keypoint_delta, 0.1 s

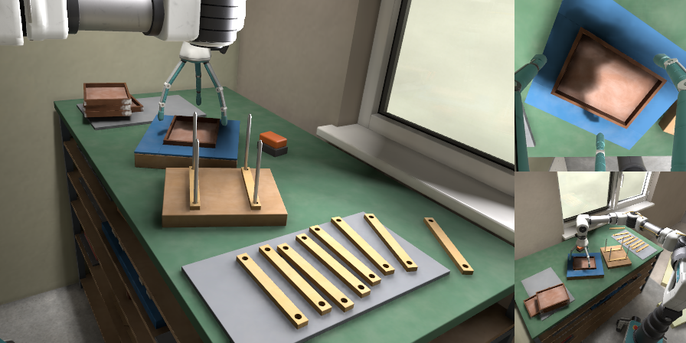R -137 392 1132, 0 100 2, 1 2 -100, 175, tips 0 -95 200, 82 47 200, -82 47 200. Base. Camera 1290, 4 44 90, 100 -8 0

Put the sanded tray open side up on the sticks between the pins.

R500533498501498504501504504t500500500i500500500m500500500 B500500500
